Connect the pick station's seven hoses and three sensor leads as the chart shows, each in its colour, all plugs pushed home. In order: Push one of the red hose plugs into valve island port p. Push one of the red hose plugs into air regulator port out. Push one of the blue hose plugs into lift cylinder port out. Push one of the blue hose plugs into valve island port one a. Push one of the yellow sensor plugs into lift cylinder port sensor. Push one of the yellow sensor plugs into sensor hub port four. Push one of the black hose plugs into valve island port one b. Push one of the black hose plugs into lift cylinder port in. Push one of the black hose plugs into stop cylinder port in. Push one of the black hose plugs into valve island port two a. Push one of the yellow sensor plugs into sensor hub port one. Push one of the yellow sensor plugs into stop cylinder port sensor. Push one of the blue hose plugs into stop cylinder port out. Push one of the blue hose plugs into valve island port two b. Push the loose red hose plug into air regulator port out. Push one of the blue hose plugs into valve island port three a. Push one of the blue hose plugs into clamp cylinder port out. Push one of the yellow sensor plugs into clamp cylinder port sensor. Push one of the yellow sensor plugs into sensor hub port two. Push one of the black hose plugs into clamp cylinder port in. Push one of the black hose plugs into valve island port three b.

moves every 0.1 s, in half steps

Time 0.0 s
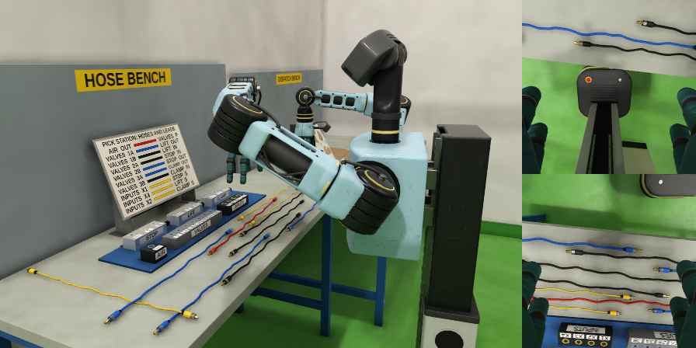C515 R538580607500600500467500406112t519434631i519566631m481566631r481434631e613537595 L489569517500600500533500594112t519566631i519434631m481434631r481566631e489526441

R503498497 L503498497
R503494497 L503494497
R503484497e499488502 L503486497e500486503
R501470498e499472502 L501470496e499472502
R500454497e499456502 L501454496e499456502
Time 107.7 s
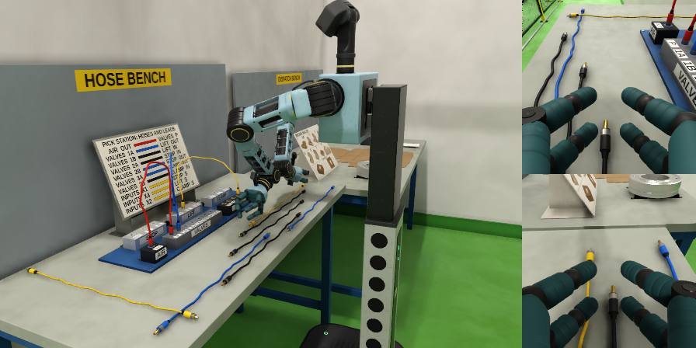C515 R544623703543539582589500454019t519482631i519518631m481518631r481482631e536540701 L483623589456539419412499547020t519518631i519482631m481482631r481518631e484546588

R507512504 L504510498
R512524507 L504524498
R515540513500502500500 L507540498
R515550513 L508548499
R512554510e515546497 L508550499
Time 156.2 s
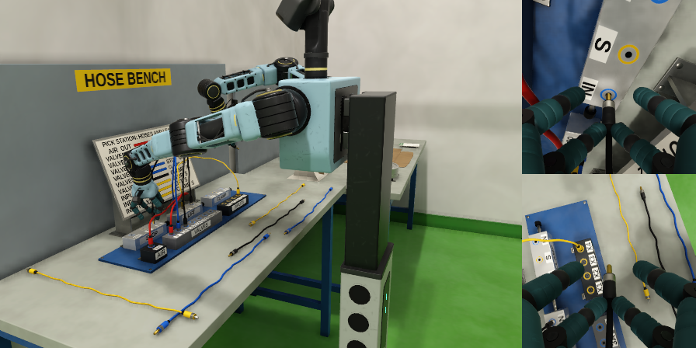C515 R473566633532587538576500435040t519472631i519528631m481510632r481491632e525504642 L402620584503595530401500511040t519528631i519472631m481490631r481509631e452544515

L504504493
L505506491
L505508488
L505510488
L505514488
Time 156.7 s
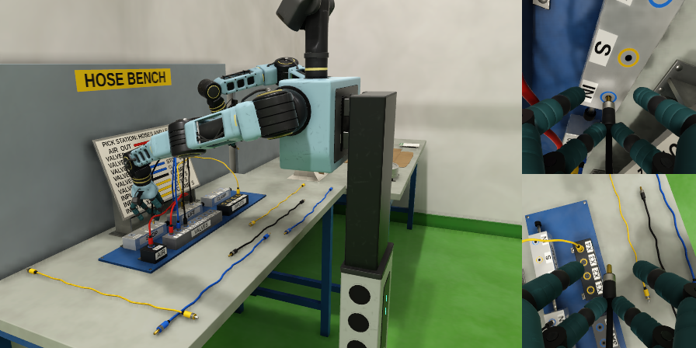C515 R473566633532587538576500435040t519472631i519528631m481510632r481491632e525504642 L402621583503595531401500510040t519528631i519472631m481490631r481509631e452544514

L505518491
L505516494
L507518495
L507522495e537518540
L506524492e549522553
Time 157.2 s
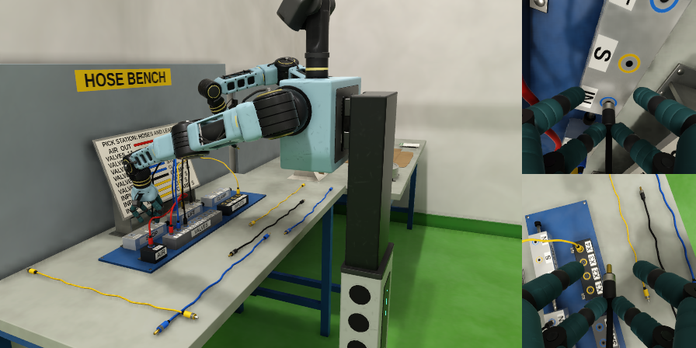C515 R474565633532587538576500435040t519472631i519528631m481510632r481491632e525504641 L402623583503595531401500510040t519528631i519472631m481490631r481509631e454546517

L508524494m500504499r500496499e544518544
Lm500507498r500493498e527512524
L507514495497498500500m500511497r500491497
L507514495m500513496r500488496
Lr500485495
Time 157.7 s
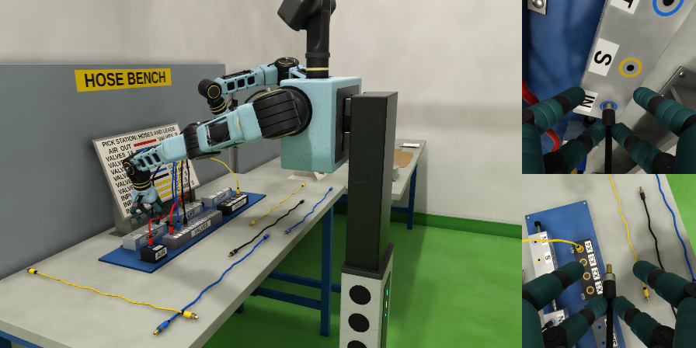C515 R474565633532587538576500435040t519472631i519528631m481510632r481491632e525504641 L402624583503595532400500510040t519528631i519472631m481490631r481510631e460548523

Lm500514495r500485494
hold
Le493504489
Le481502476
L507512495e468498463
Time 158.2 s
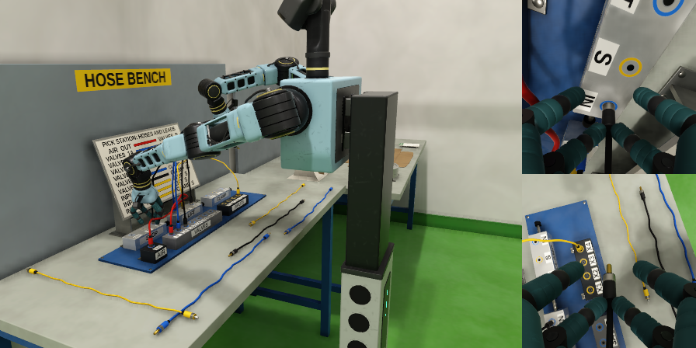C515 R474565633532587538576500435040t519472631i519528631m481510632r481491632e525504641 L402624583503595532400500510040t519528631i519472631m481490631r481509631e459548522

Le469496462
L507510495
hold
hold
hold
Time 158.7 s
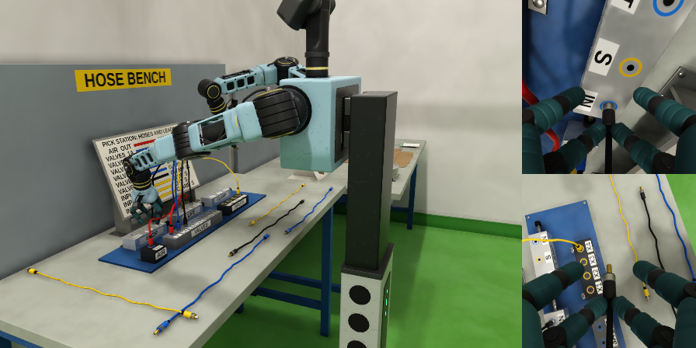C515 R473565633532587538576500435040t519472631i519528631m481510632r481491632e525504641 L402624583503595532400500510040t519528631i519472631m481490631r481509631e454547516

hold
hold
Lt500494500i500510500m500499500r500501500
Lm500500499r500501500
Li500505500m500501500r500499500
Lt500494500i500504500m500499500r500501500
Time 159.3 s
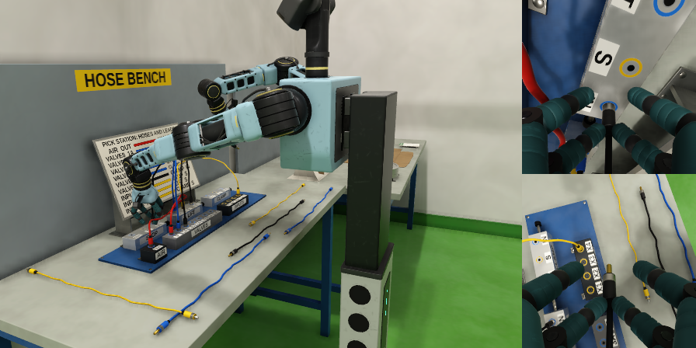C515 R473565633532587538576500435040t519472631i519528631m481510632r481491632e525504641 L402624583503595532400500510026t519523631i519480631m481490630r481510631e454547516

R498500496499504502500 L502502488497502500500m500492501r500508501
R495500488495508503500 L492490475m500490501r500510501
R488504477490516510500 L477470455496502499500m500490501r500510501
R481508461483524514500 L463444431494504498500i500501500m500496500r500505500
R476514447481532520500 L461428406493506496500m500500499r500500499
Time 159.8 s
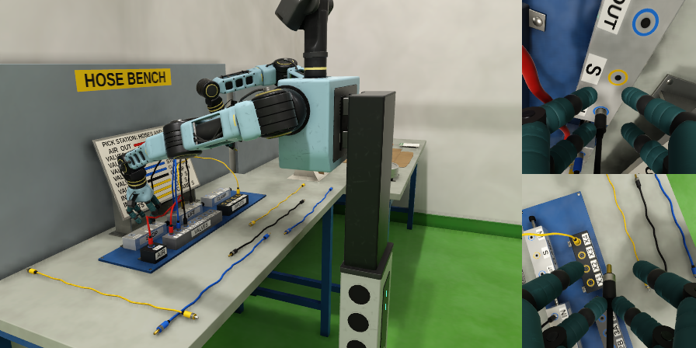C515 R471566631531590531570500429040t519472631i519528631m481510632r481491632e525505642 L399621577504596529401501511019t519518631i519483631m481480631r481520632e449544509

R471524435477540525500 L464420383490508497500m500502500
R468534429477544528500 L477420367484510497500r500498500e457440392
R464544427477546528500e490522500 L493428357478512498500m500501500e468436388
R465548430479546529500 L513438352474516500500i500498501e480440385
R468552432481544529500 L530448351473516501500e490444386
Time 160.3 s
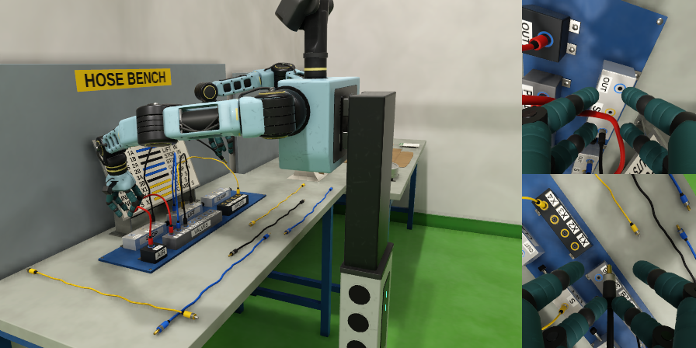C515 R463574616519598508545498411040t519472631i519528631m481510632r481491632e523509642 L394605550506598518402502518018t519518631i519484631m481482631r481518631e440530484

R471554435483542530500 L544458352470518501500e505450387
R474556440487538528500 L554466355469518503500e514458392
R474554447490534528500 L562474359468518505500i500498500e521464398
R475554451493532528500 L567480361466518506500e529468402
R476554457496528527500 L573486364468520507500
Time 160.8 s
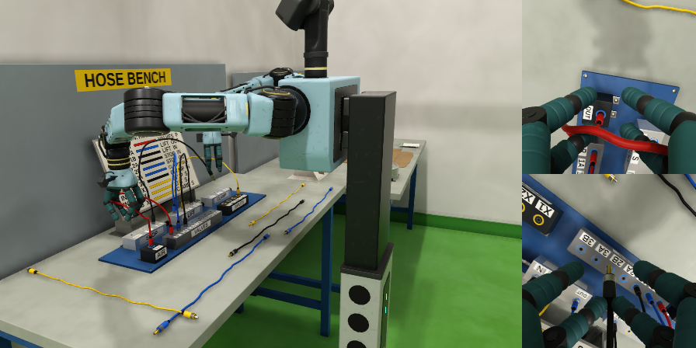C515 R456586603500600497519497402040t519472631i519528631m481510632r481491632e521514642 L404598519501600496405503530020t519518631i519481631m481482631r481518631e443521459

R479554459497526526500 L578490365467520509500i500500499
R481554464498524524500 L582494366465520510500i500501500
R482554465499522523500 L583496361461520512500m500493502
R484554463499520523500 L587498357463520514500m500486504r500501500
R485552462502516523500 L587500347460520517500m500477507
